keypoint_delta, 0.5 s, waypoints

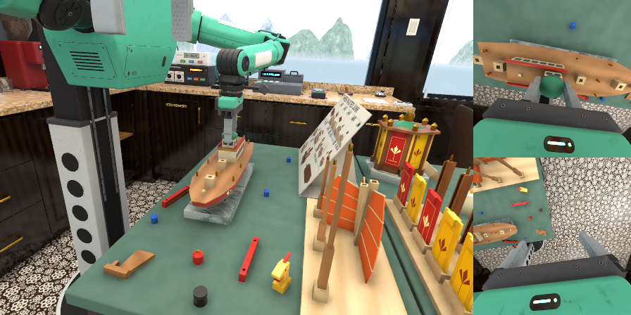R -77 -20 275, 0 100 0, -25 0 -97, 110. L -8 238 782, 1 100 0, -23 1 -97, 46. Base. Camera 1200, 2 36 93, 100 -4 0

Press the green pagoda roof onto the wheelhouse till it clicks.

R500500500 L500514501501499508497500490 B500500500
